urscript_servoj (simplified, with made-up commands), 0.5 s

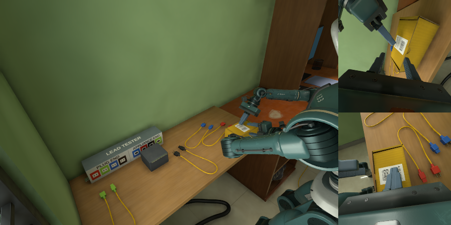R joints 46 37 -56 95 -99 67 137, 477 -72 110, 6 61 -79, 100 -8 1, 0. L joints 55 9 -109 114 -17 -104 12, 393 -40 126, 93 -9 -37, -37 2 -93, 51. Torso joints 448. Base. Camera -38 779 814, 71 -46 -54, -59 -80 -9
right: servoj([0.8069, 0.6460, -0.9787, 1.6611, -1.7270, 1.1673, 2.3863])
right: rq_move(255)
left: servoj([0.9678, 0.1573, -1.8958, 1.9876, -0.3011, -1.8111, 0.2096])
left: rq_move(136)
set_torso([0.448])
set_base([0.000, 0.000, 0.0000])

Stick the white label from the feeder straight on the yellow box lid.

right: servoj([0.7647, 0.6661, -0.9905, 1.7019, -1.7512, 1.1340, 2.3994])
right: rq_move(254)
left: servoj([1.0382, 0.3768, -1.9344, 2.2648, -0.3214, -1.8589, 0.2052])
left: rq_move(92)
